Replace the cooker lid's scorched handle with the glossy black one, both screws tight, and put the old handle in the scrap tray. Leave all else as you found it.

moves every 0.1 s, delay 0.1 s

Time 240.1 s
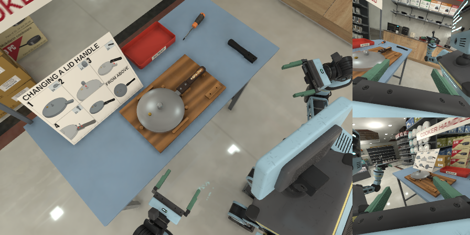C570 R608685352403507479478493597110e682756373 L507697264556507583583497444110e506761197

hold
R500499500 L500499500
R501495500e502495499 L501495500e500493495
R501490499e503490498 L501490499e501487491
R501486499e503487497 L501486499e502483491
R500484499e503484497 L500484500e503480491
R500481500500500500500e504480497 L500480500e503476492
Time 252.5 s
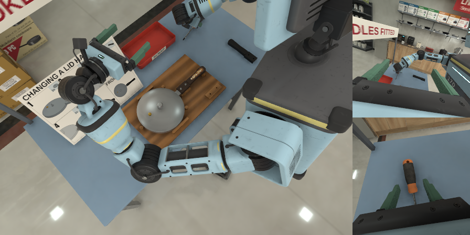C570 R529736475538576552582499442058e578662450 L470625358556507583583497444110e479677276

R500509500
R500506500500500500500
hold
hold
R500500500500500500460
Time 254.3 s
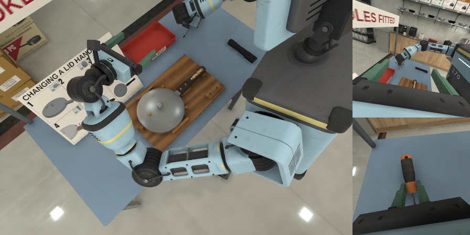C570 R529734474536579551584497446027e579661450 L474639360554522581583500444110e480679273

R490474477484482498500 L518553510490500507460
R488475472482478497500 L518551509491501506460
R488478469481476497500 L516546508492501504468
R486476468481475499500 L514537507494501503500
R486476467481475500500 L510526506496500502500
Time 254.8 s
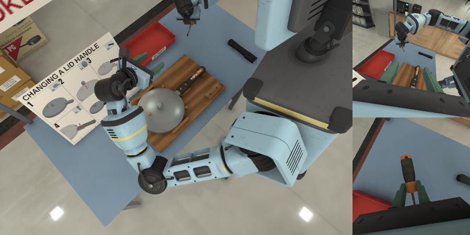C570 R522720459522591535597482486027e583651454 L483666365551542575582500443060e484687268

R486477465481474501500 L506516504498500501500
R486478466482473503500 L503508501
R487480467483473504500
R487481467485473506500
R487481466486472507500
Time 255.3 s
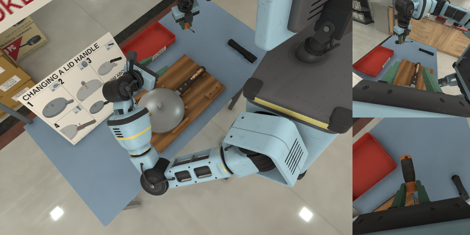C570 R514708440506599509591491541027e585647455 L486672366551544574582500443060e486690267

R487481466486472508500
R487482466486472510500
R488483467488473512500
R489484468489474513500
R490485469490474514500
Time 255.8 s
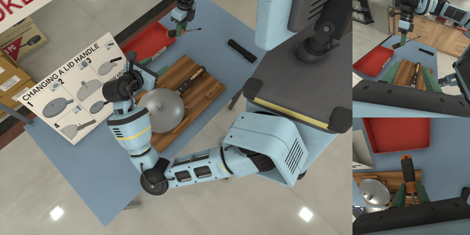C570 R507697421488598484556520581027e586648456 L486672366551544574582500443060e486689267

R490486471491474515500
R490487472492475516500
R491488472492475518500e502509502
R492489473493476520500
R493489474494477521500
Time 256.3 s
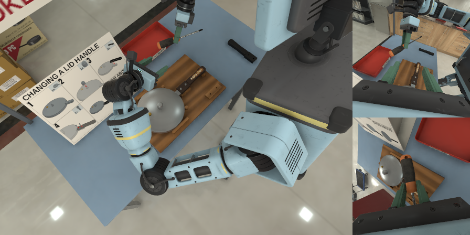C570 R502690405473587459502543590027e587653456 L486672366551544574582500443060e486690267

R494489476496478522500
R495492478496479523500
R495493480497480524500
R496494481498481525500
R498494483499482526500
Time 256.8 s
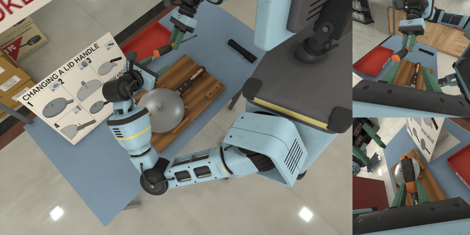C570 R498685393459569440448536577027e589662457 L486672366551544574582500443060e485690267

R499496485499484526500
R500497487499486525500
R501498490500489522500
R501499493500492515500
R500500496500495509500
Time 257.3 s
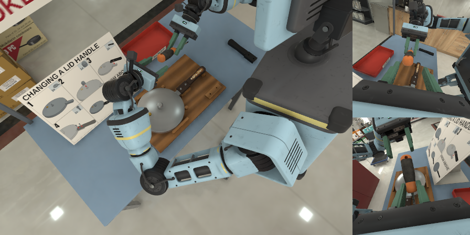C570 R498683385450548428420505559027e593675456 L486672366551544574582500443060e485690267

R500500497500498505500
hold
hold
hold
L502502504
L504503509
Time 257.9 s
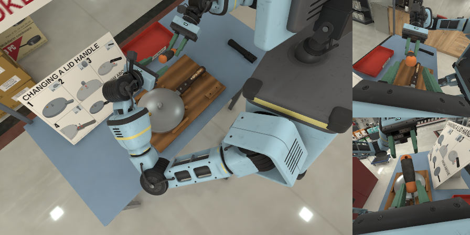C570 R498683384449545426418500557027e594678455 L486672366551544574582500443060e485690267

L508506515
L511508520500499501500
L513510522
L512510521
L511510517
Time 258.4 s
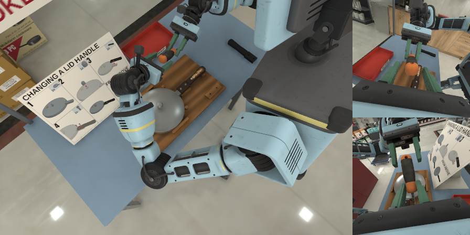C570 R498683384449545426418500557027e594678455 L490676375550545574583500444060e486692273

L509508513501500500485
L506505508
L503503505
hold
hold
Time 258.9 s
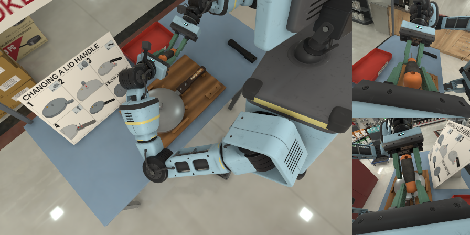C570 R498683384449545426418500557027e594677455 L495679381550544574583501444045e487694277

L500500500500500500460
L500500500500500500460
L499500500500499500467
hold
hold
